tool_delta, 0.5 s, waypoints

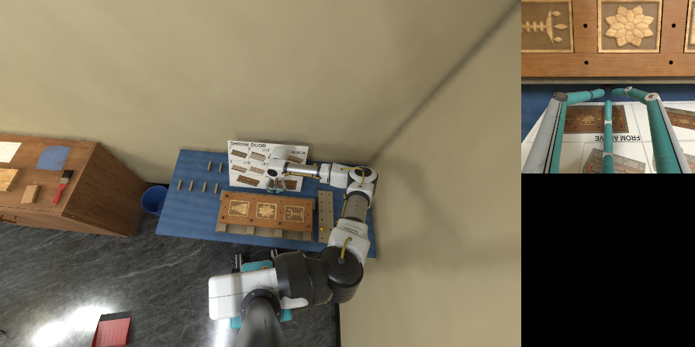R 76 1175 454, -2 98 -19, -81 10 58, 17, tips 0 -15 199, 13 7 200, -13 8 200. Base. Camera 1234, 0 90 43, 100 0 0

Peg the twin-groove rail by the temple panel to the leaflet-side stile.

R500500526500500500501t500500500i500500500m500500500 B500500500
